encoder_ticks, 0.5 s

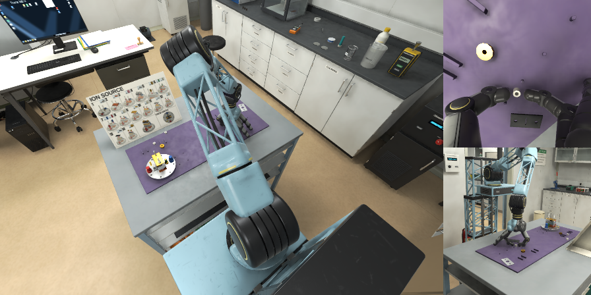R joints 8 61 -35 95 50 41 81, 653 -376 12, 0 0 -100, -86 -51 0, 24, tips 0 -24 158, 30 124 157, 0 23 160, -30 125 157. Torso joints 630. Base. Camera 1 159 913, 49 -36 -80, -59 -81 0
2140,2744,1651,3127,2615,2516,2965,24,0,-24,158,30,124,157,0,23,160,-30,125,157,630,0,0,2048

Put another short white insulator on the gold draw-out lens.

2140,2744,1651,3128,2616,2514,2965,13,0,-20,158,30,124,157,0,18,160,-30,124,158,630,0,0,2048
